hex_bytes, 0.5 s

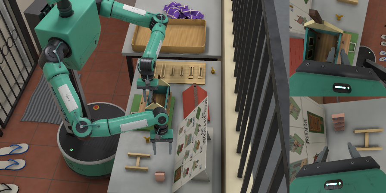R -36 1504 995, -1 93 -36, -100 0 2, 66. L -104 1440 1298, -6 93 -35, -99 0 16, 20. Base. Camera 1595, -6 74 67, 100 8 0

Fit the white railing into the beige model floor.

8008008008008008006685279E157E8027E27FEBEA800800800
